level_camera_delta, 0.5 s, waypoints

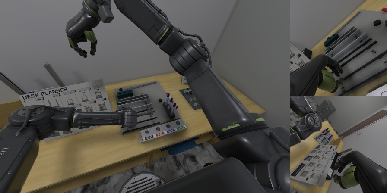R -220 177 400, -15 95 26, -95 -6 -32, 11, tips 15 34 124, 23 60 126, 6 60 125, -10 40 66, -21 39 59. L -85 578 335, -1 100 -1, 30 -1 -95, 12, tips 15 -33 124, 24 -60 125, 6 -60 126, -10 -40 66, -21 -39 60. Base. Head -17 47. Camera 655, 0 73 68, 100 0 0

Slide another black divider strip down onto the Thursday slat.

R501500500500500500501t500500500m500501500r500500500l500500499 L566499527501501500501t500500499m500500499r500500500l500500500 B500500500 E500500
